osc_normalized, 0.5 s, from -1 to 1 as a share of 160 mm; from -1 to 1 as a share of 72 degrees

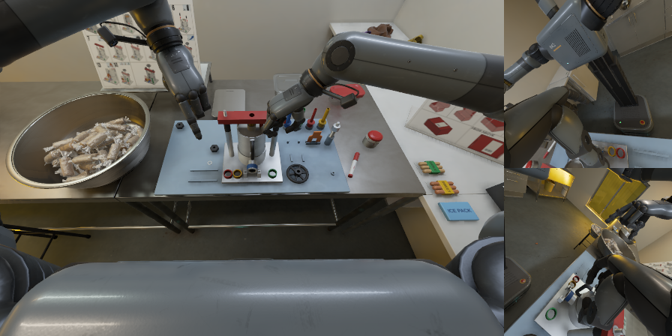R 469 -84 272, 0 -1 -100, -13 99 -1, 12, tips 17 26 108, 26 66 109, 6 44 74, -13 40 67. L 449 140 351, 0 -2 -100, 83 56 -1, 71, tips 17 13 122, 29 -105 123, 6 -44 75, -13 -40 67. Base. Head 0 58. Camera 119 -1 655, 52 0 -85, -1 -100 0

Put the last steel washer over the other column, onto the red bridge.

[0.057, -0.082, 0.031, 0.000, 0.000, -0.081, 0.75, 0.000, 0.000, 0.000, 0.000, 0.000, 0.000, 0.000, 0.000, 0.000, 0.000, 0.000, 0.000, 0.039, 0.017, -0.135, 0.000, 0.000, 0.039, -0.03, -0.001, -0.099, 0.005, -0.008, 0.101, 0.002, 0.000, 0.000, 0.000, 0.000, 0.000, 0.000, 0.000, 0.000, 0.000, 0.000, 0.000]
